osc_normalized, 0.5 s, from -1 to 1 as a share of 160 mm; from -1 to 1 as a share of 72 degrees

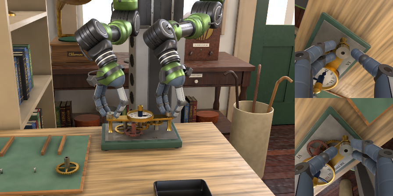R 401 -354 97, -1 0 -100, -80 -60 1, 24, tips 0 -20 145, 12 20 146, -12 21 147. L 443 -176 96, -1 0 -100, 96 27 -1, 26, tips 0 21 145, 12 -22 148, -12 -21 147. Base. Camera 1265 -559 441, -89 33 -32, 34 94 2

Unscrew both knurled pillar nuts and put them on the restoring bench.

[0.001, -0.011, 0.000, 0.007, -0.001, -0.536, 0.72, 0.000, 0.003, 0.007, 0.000, 0.003, 0.001, 0.000, -0.053, 0.001, 0.004, -0.014, 0.005, 0.004, -0.008, -0.533, 0.94, 0.000, -0.031, -0.004, 0.000, 0.051, -0.010, 0.000, 0.042, -0.005, 0.000, 0.000, 0.000]
